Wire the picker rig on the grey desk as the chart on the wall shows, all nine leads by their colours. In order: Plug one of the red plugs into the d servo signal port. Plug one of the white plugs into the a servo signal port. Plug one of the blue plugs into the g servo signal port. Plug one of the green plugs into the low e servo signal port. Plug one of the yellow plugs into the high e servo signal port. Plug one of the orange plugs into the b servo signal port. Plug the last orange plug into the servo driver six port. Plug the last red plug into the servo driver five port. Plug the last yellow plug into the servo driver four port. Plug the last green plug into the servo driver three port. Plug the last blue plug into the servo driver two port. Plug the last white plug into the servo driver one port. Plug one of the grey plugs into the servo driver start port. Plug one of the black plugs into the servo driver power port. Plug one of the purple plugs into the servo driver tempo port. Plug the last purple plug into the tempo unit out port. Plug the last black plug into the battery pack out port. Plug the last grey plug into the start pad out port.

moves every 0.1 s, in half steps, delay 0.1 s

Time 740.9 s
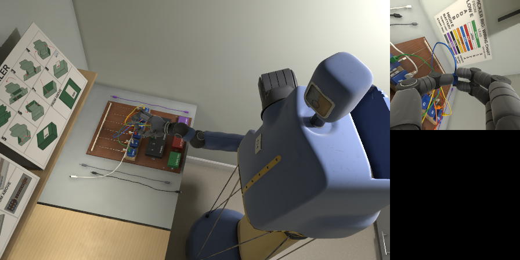C556 R459834476412533533480410538004t500486659i515511661m485514661e643838453

R436492501550488475500
R439494501548488474500
R443498499547484473500
R445498498546482471500
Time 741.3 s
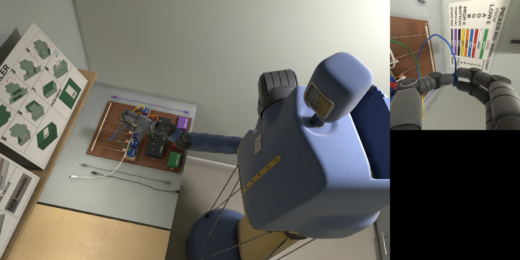C556 R447834477415536537464407506004t500486659i515511661m485514661e629841453

R446498496544478470500e423502554
R446500496540474469500
R447500495535470467500
R449502494533468468500
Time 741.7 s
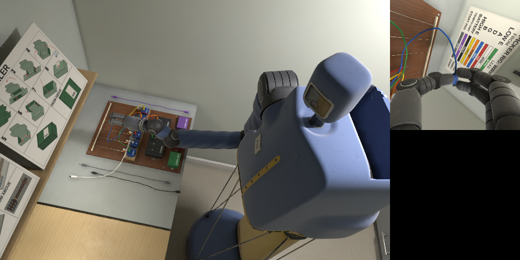C556 R433835477417545534445424467004t500486659i515511661m485514661e609841467

R452502491530466468500
R453504489530464468500
R454504488530462468500
R453508486528460466500
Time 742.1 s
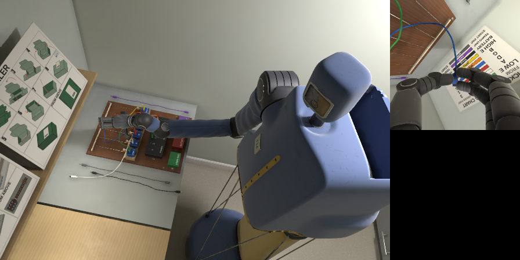C556 R422837475422557526442449437004t500486659i515511661m485514661e595836484

R453510483527460468500
R453512481528462469500
R451514479530462468500
R448520477530462468500
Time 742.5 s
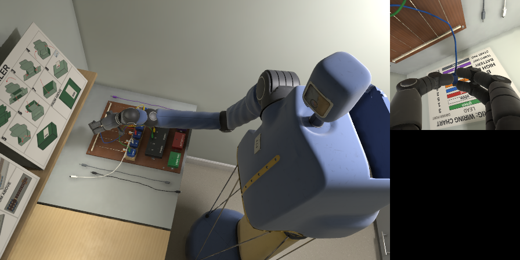C556 R412841472431569520454479414004t500486659i515511661m485514661e579834486

R447528472527460468500
R445532474524460468500
R447536472520460467500
R448542474517458464500
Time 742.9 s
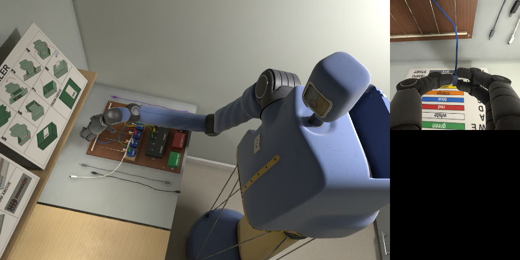C556 R400849467443580516479505402004t500486659i515511661m485514661e560833474

R449550472514458461500
R448556471510460460500
R447564472507464457500
R448572471505468456500
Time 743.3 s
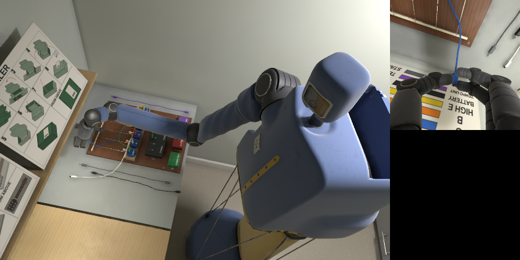C556 R389863462465593509511514402004t500486659i515511661m485514661e535827456

R452574472504476455500
R458570478502484456500e379416478
R471562484496500466500e407430482
R483554489489516479500
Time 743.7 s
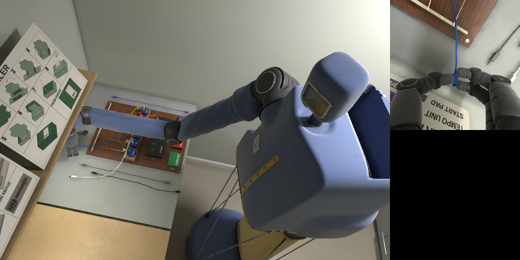C556 R380879457494600506526507404004t500486659i515511661m485514661e511812450

R491540498490520491500
R496526499491516495500
R500516500
R499506499
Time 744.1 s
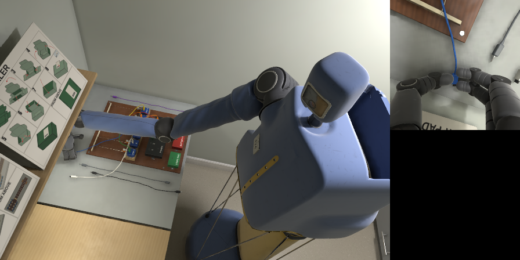C556 R378887456500600499516499401004t500486659i515511661m485514661e505806449

R501502499
R503502497t500505497i500497499m500493497
Rt500502499i500499500m500497499
Rt500499500i500501500m500501500
